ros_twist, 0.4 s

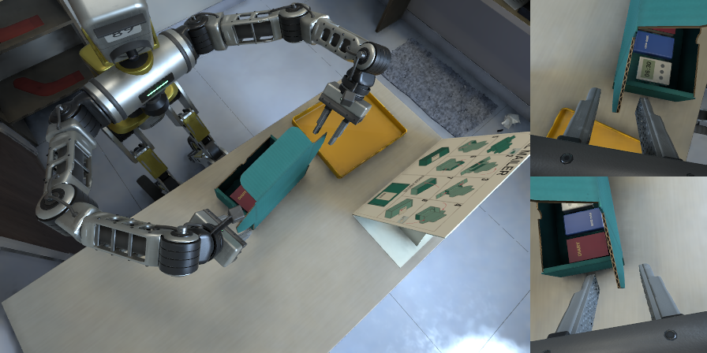R 558 -131 177, 3 56 -83, 100 2 5, 44. L 553 196 178, 5 -56 -83, -100 -2 -5, 39. Base. Camera 685 -224 854, -23 31 -92, 73 68 5

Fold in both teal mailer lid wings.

right_twist: {linear: {x: -0.003, y: 0.009, z: 0.000}, angular: {x: -0.01, y: 0.00, z: -0.05}}
right_gripper: {position: 0.000}
left_twist: {linear: {x: -0.001, y: -0.007, z: -0.001}, angular: {x: 0.02, y: 0.00, z: 0.05}}
left_gripper: {position: 0.000}
cmd_vel: {linear: {x: 0.000, y: 0.000}, angular: {z: 0.000}}
